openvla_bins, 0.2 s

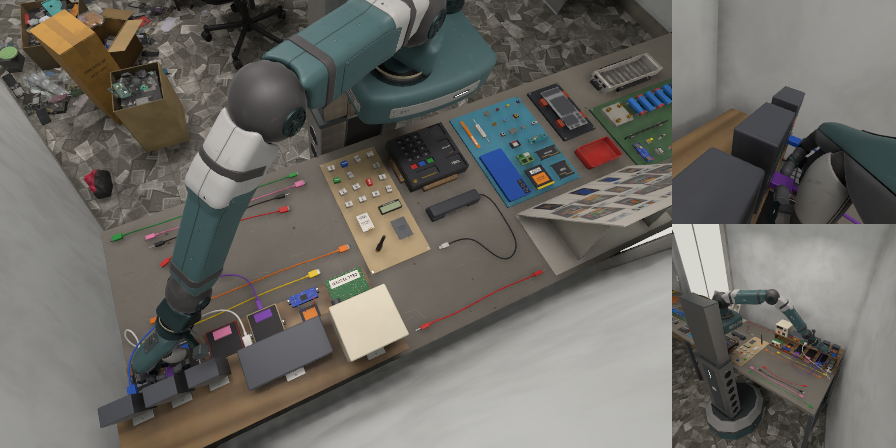R -336 311 706, 9 73 68, -93 31 -20, 4, tips 15 33 107, 18 59 109, 6 46 62. Base. Camera 1690, 3 -38 -93

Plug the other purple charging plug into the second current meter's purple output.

128 126 129 128 128 128 0 126 121 134 126 135 136 128 128 128 128 128 128
